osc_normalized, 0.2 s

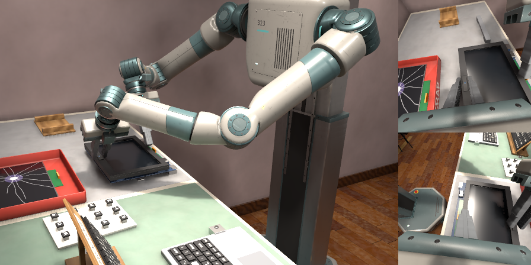R 461 -222 46, 11 54 -84, 98 -19 0, 0. L 622 -256 32, -12 -59 -80, -98 20 0, 22. Base. Camera 1152 838 531, -61 -71 -34, -76 64 3

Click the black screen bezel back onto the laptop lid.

[0.002, 0.007, -0.050, 0.000, 0.000, 0.000, 1.00, -0.002, 0.002, -0.025, 0.000, 0.000, 0.000, 1.00, 0.000, 0.000, 0.000]
